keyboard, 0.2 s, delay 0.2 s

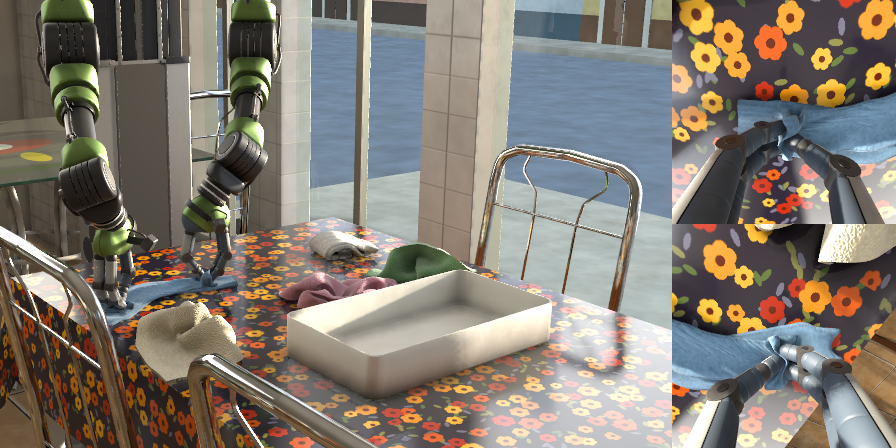R -376 588 1637, 0 100 0, -33 1 -95, 0, tips 0 -9 145, 12 4 147, -12 4 147. L -237 589 1790, 0 100 0, -92 0 -38, 0, tips 0 8 145, 12 -5 147, -12 -4 146. Base. Camera 1391, 0 26 97, 100 -2 0

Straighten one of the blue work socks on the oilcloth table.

R> s3 z68 thumb 0 -11 0 index 0 10 0 middle 0 10 0 L> d2 f1 w1 z64 thumb 0 12 0 index 0 -8 -1 middle 0 -9 -1
